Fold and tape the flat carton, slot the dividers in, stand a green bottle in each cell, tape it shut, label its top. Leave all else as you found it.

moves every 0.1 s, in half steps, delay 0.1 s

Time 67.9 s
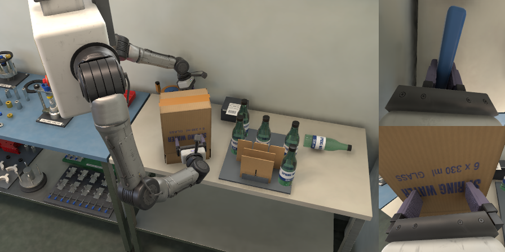C541 R492758525482500598598499518094e455717425 L495779626528595488469497405022e413695610

L499558508506498506500e549512466
L500538502e538506473
L500524500500500502528e527502482
L500512500e515500491
Le506498498
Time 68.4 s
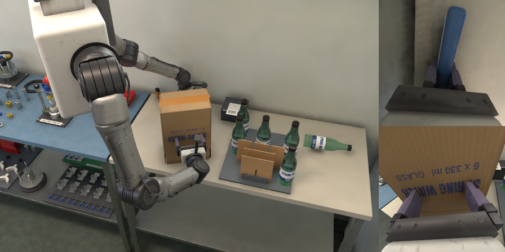C541 R492758525482500598598499518094e455717425 L495791627525597492470500405022e425698602

L500500500
hold
L500500498500500500500
hold
hold
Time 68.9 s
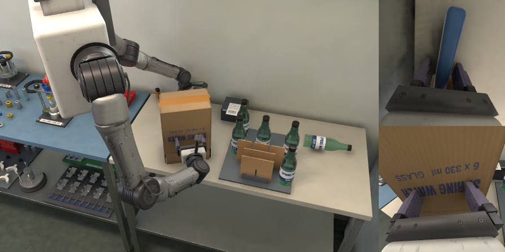C541 R492758525482500598598499518094e455717425 L495791627524597492470500405050e425697602

hold
hold
L502464500
L500428494498500500540
L498424474486506497540
L496440446470514494540
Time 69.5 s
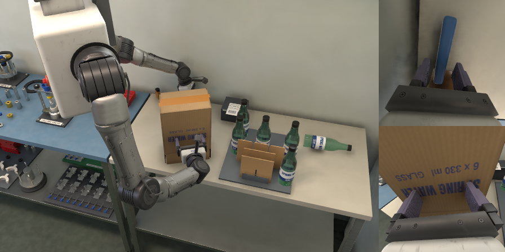C541 R492758525482500598598499518094e455717425 L495782626525596491470499405050e418696607

L498452422458520493540
L497458412453524490537
L495462409449526490500
L493464411451526488500
L492466419457524479500
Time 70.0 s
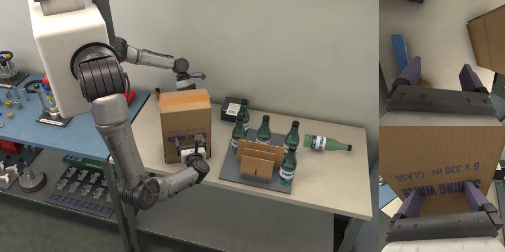C541 R492758525482500598598499518094e455717425 L494769605526582449450466420088e411696609

L491470431462524469500
L488476439467524463500
L490480443469524462500
L488482447469524462500
L486480449469524460500
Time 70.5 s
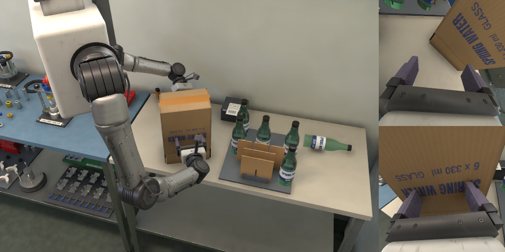C541 R492758525482500598598499518094e455717425 L491762587531551420423464447094e407702602

L486480449471524460500
L486482449471524460500
L484482451469522460500
L484482451471522462500
L488494445476520468500
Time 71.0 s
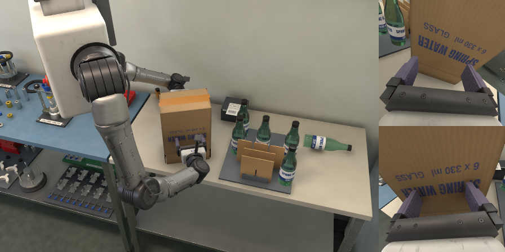C541 R492758525482500598598499518094e455717425 L487757573524515404404487474094e410707593

L494504443482516475500
L497504464489508485500
L499502490496502496500
hold
hold
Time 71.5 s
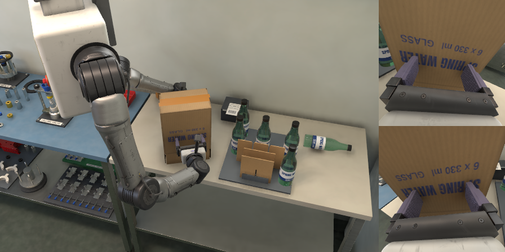C541 R492758525482500598598499518094e455717425 L486757564516500401401500484094e416709586

hold
Re492502505 L500500500
Re481504515
Re477504516
hold
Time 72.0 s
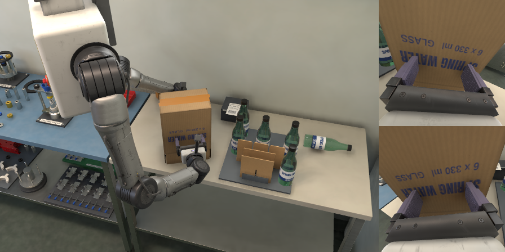C541 R492758525482500598598499518094e453718427 L486757564516500401401500484094e416709586

hold
hold
hold
hold
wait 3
R500496502e489502509
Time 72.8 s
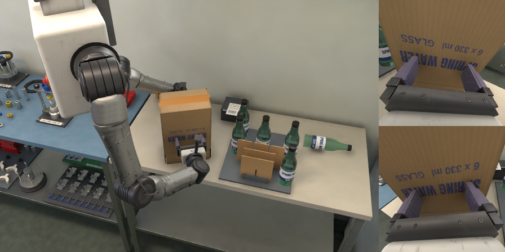C541 R492758525482500598598499518094e452718428 L486757564516500401401500484094e416709586

R502492504502502500500e474504522
R500492504e461506533
R498498500e457506537
R498502498498502500500e463504533
R498504496e476502520
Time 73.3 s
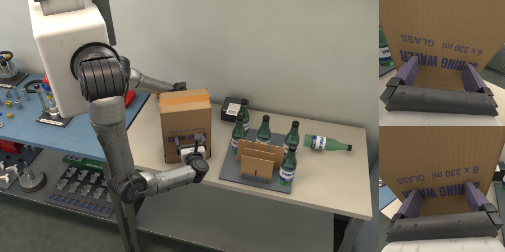C541 R492757525483500599599499517094e444719434 L486757564516500401401500484094e416709586

Re489500509
R500500500
hold
R500500500500500502500
R500500500 L500500496
R500500506 L501500488
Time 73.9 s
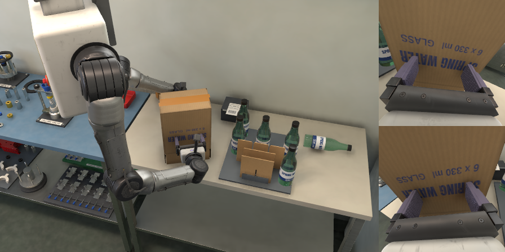C541 R492757525484500599599500516094e441719437 L486757564516500401401500484094e416709586

R497498510 L499500482
L499500486
R500500502
hold
L502500500500498500500
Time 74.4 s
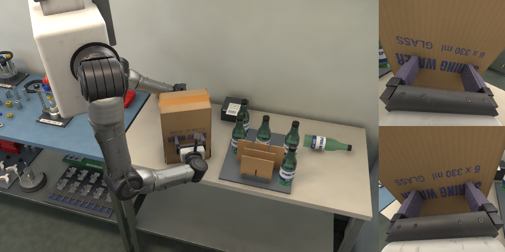C541 R492757526484500599599500516094e441719438 L486757561516500401401500484094e415710585

hold
R498500502
R498500504 L500500496
R498500506
L502500494
R498496506 L502496494
R498478506 L502478494
R498460506 L502460494
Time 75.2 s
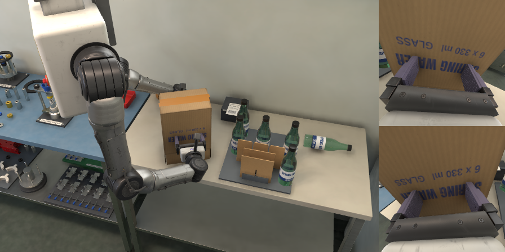C541 R492756526484500599599500516094e441719437 L486756561516500401401500484094e413710586

R498452506 L502452494
R498454506499500508500 L504456494497500508500
R498472506495500542500 L503472492493500540500
R498490506491498573500 L501490492489498573500
R497498508487498587500 L501500492485498587500
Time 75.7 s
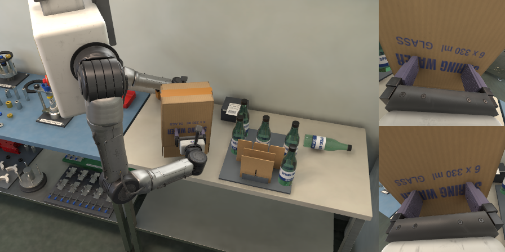C541 R492747526484500599598514515094e439719434 L486747561516501401402487484094e408710588

R499500508487498589500 L502500494485498589500
R497498508487500589500 L504498494487500589500
R498498506487500589500 L503500492487500589500
R498498506487498589500 L503502492485500589500
R497498508487498589500 L501502492485498589500
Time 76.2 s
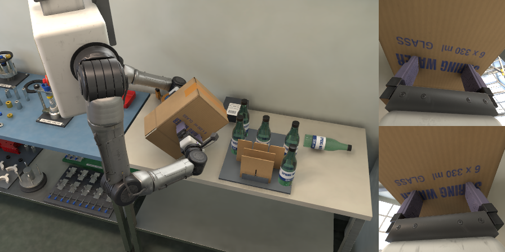C541 R492747526484500599555583508094e440719432 L486746561516500401445417491094e408708591

R497496508487500589500 L501500492487500589500
R497496508487500589500 L499500492487500589500
R500496506487498589500 L501500492487500589500
R500496506487500589500 L501500492487500589500
R499496508487500589500 L503502492487502589500
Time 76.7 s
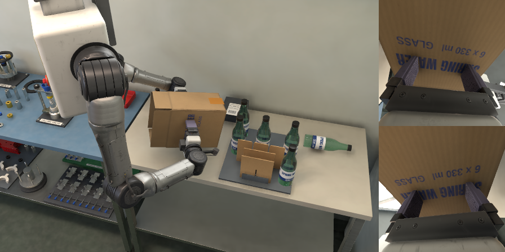C541 R492747526483501599474596495094e443719429 L486746561517499401525403505094e408707594

R499496508487500589500 L501502492487502589500
R499496508487500589500 L499500492487500589500
R500496506487500589500 L499502492487502589500
R500496506487500589500 L499502492485502589500
R499496508487502587500 L501502492487502589500
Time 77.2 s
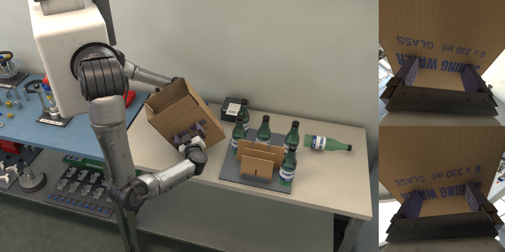C541 R491747526483501599408536484094e447718425 L486747561517499401592463516094e409705597

R495518518491502562500 L494524502491502564500
R490550531498500526500 L485554517496502526500
R490552529 L485556517
R495534516 L492538503
R502516504 L498520494
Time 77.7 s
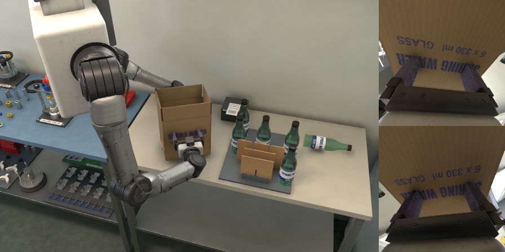C541 R489755530482500598402499482094e448719431 L484755565518499402598500518094e413705596

R504504504
hold
hold
R503500486500500500460 L493502514500502502460
R506500470500500500460 L490502529500502502460
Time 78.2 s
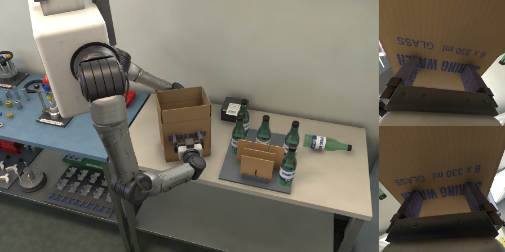C541 R489758530483500598402500483094e448719432 L484757565517499402598499517094e415705595

R506500474500502500460 L494500526500500500460
R503498490500500500460
R500500498500500500460
R500500500500500500460 L500500500500500500460
R500500500500500500460 L500500500500500500460
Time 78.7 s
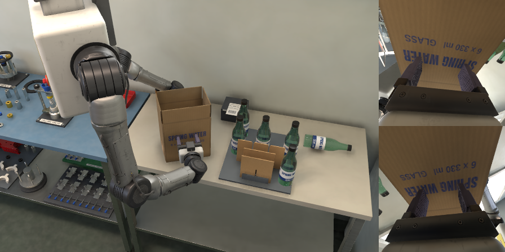C541 R490758526483500599401500483061e448718429 L483757569517499401599500517075e415704596

R500500500500500500460 L500500500500500500460
R500500500500500500460 L500500500500500500460
R500500500500500500466 L500500500500500500460
L500500500500500500461
hold
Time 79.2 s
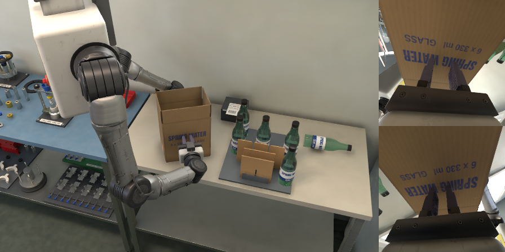C541 R490758526483500599401500483016e448718429 L483757569517499401599500517030e415704596

R500498500
R500490500e502490498 L500490500e502488502
R500474500e502474500 L500474500e502472502
R502460500e500460500 L500458500e498460502
R500450500e498456496 L500450500e492456503
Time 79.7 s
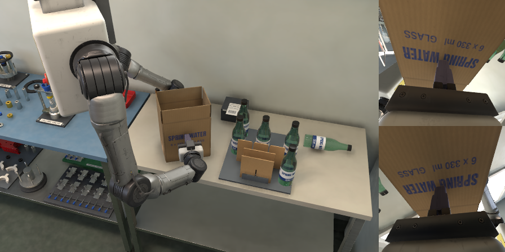C541 R490755526483500599401500483000e448716429 L483754569517499401599500517000e415702596

R500450500e498458494 L500450500e494456504
R500456500e500460498 L500456500e498458502
R500460500e500460500 L502458500e500460500
R500460500e500460500 L500460500e500460500
R500468500e500460504 L500466500e506460496
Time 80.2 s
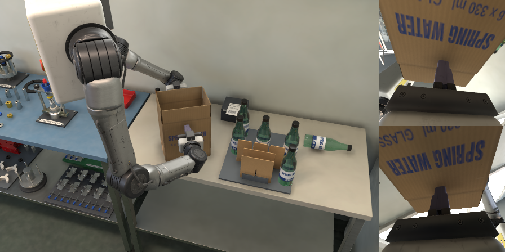C541 R490741526483500599401500483000e448702428 L483740569517499402598500517000e414688597

R500482500e501468508 L500482500e513470491
hold
hold
hold
hold
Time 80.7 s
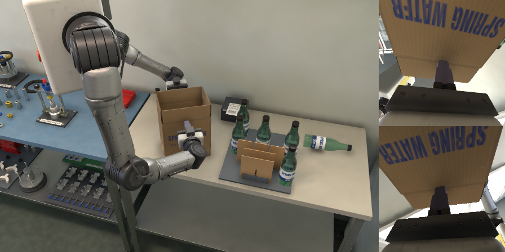C541 R490737526483500599401500483000e448698429 L483737569517499401599500517000e416684596

R500494500496500500500 L500496502502498500500
R503466492480496495500 L506484506514486503500
R505434486463490491500 L509472511528474504500
R505416480455488489500 L511462515536466505500
R505410480453488486500e592458419 L515456517538462503500
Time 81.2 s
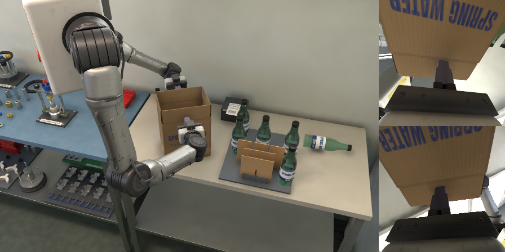C541 R491730524479516597402500479000e453696419 L484734570527510404596499527000e406682601

R500420494451488486500e589464461 L513452515538460503500
R497440512449488488500 L507448509538460505500
R498466522457492491500 L500448500534468503500
R500484524471494492500 L495454490526478502500
R496494524478496494500 L493460481522482502500e494440552
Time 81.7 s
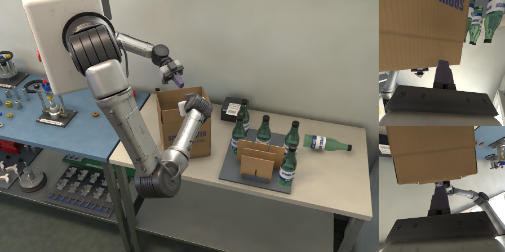C541 R491712525475561576405501468000e476688414 L486720573556544430581486557000e384668617

R496494524478496494500 L493462483522484502500e508434555
R496498528484496495500 L494466479518488501500e507458535
R495502534 L499474464514490501500e496502498
R491506535 L503482454512490501500e486540467
R493506542 L512492449510492501500e490560449
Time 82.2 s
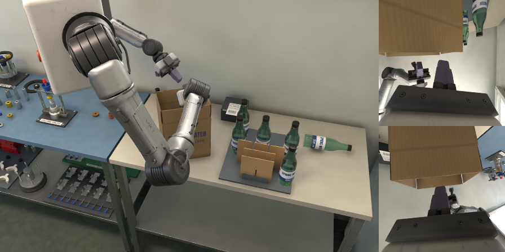C541 R490711532476571566406500465000e479689423 L485711566563555445574477563000e385660623

R492508552 L521508435e509570438
R495508544 L523514440502498500500e516556447
R498504522 L512508469e510528473
hold
hold
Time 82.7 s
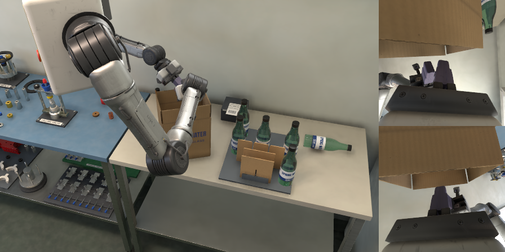C541 R489713542476571566406500465000e479691433 L489712553565557450572475565000e386674611

hold
R501526492 L497530508
R501548480 L492556521
R503540456 L489546541
R511522437 L489524561
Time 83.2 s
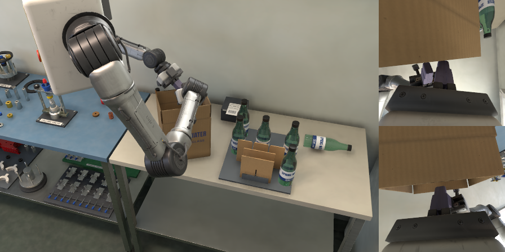C541 R489718540476571566406500465000e477691431 L488718555565558450572475565000e385674611

R513522435 L489524567
R511538439 L489538561500500502500
R510552453 L493546546
R507556466e496496478 L494548530
R501552480 L497542514e514502501
